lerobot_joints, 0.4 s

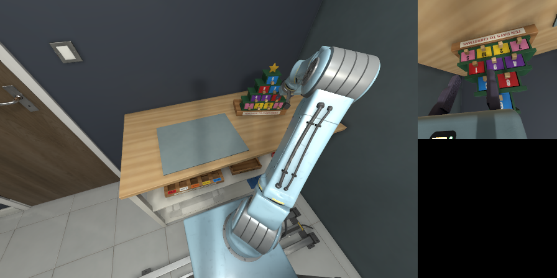R joints 53 30 12 88 1 43 -47, 531 -405 206, 47 -14 -87, 28 96 0, 50. Torso joints 439. Base. Camera 14 160 625, 63 -21 -75, -32 -95 0
{"j1.pos": 52.7, "j2.pos": 29.5, "j3.pos": 11.7, "j4.pos": 88.0, "j5.pos": 1.0, "j6.pos": 43.4, "j7.pos": -47.1, "grip.pos": 69, "t1.pos": 439.4, "forward.pos": 0.0, "left.pos": 0.0, "turn_left.pos": 0.0}

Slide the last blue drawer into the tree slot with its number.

{"done": true}
